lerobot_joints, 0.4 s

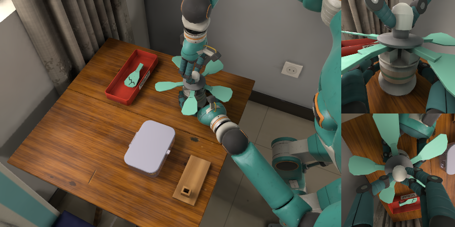R joints 105 71 -62 117 91 -93 14, 476 -176 762, 1 1 -100, 54 84 1, 14, tips 0 -15 144, 12 22 146, -12 11 144. L joints 41 7 -34 105 -149 28 -113, 474 -170 680, 53 -84 -13, -85 -53 0, 68, tips 0 44 145, 12 -41 146, -12 -42 146. Torso joints 281. Base. Camera 460 447 1451, 9 -56 -82, -99 -9 -4
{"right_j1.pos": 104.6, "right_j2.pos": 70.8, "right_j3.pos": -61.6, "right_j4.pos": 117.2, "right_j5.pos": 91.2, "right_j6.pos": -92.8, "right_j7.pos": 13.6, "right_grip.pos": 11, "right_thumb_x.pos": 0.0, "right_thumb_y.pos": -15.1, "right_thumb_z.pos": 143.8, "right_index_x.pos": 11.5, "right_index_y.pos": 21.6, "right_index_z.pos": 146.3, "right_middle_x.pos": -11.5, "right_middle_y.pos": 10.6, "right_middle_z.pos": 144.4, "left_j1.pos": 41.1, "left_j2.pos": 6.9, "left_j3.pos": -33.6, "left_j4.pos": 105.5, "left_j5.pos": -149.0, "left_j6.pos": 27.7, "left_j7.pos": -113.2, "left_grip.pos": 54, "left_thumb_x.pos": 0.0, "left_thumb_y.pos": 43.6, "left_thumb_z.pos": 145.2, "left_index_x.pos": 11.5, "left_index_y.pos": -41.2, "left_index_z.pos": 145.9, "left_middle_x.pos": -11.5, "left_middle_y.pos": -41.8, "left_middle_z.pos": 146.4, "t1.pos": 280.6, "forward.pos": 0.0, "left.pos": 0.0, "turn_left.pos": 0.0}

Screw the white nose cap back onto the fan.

{"right_j1.pos": 104.5, "right_j2.pos": 70.7, "right_j3.pos": -61.5, "right_j4.pos": 117.4, "right_j5.pos": 91.1, "right_j6.pos": -92.8, "right_j7.pos": 10.7, "right_grip.pos": 18, "right_thumb_x.pos": 0.0, "right_thumb_y.pos": -19.9, "right_thumb_z.pos": 144.3, "right_index_x.pos": 11.5, "right_index_y.pos": 25.9, "right_index_z.pos": 146.6, "right_middle_x.pos": -11.5, "right_middle_y.pos": 14.9, "right_middle_z.pos": 144.7, "left_j1.pos": 40.2, "left_j2.pos": 5.8, "left_j3.pos": -33.1, "left_j4.pos": 105.5, "left_j5.pos": -150.6, "left_j6.pos": 28.1, "left_j7.pos": -113.0, "left_grip.pos": 42, "left_thumb_x.pos": 0.0, "left_thumb_y.pos": 8.2, "left_thumb_z.pos": 137.1, "left_index_x.pos": 11.5, "left_index_y.pos": -10.5, "left_index_z.pos": 138.7, "left_middle_x.pos": -11.5, "left_middle_y.pos": -12.0, "left_middle_z.pos": 139.5, "t1.pos": 280.5, "forward.pos": -0.1, "left.pos": 0.0, "turn_left.pos": 0.0}
